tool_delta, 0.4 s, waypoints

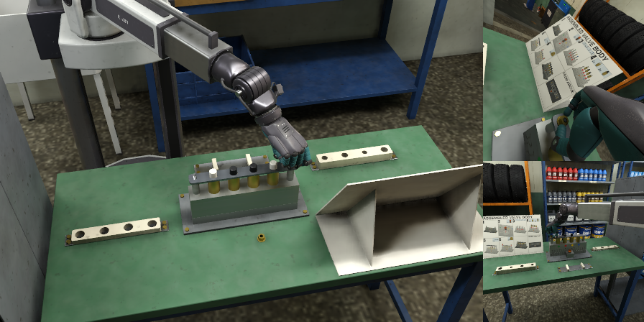R 111 868 928, -1 100 -1, 78 0 -63, 3, tips 17 31 104, 18 65 105, 6 33 80, -8 29 73, -18 31 63. Base. Camera 1014, -1 68 74, 100 1 0

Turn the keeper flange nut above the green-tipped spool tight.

R499502499498501483501t500500500i500500500m500501504r499501504l500502507 B500500500
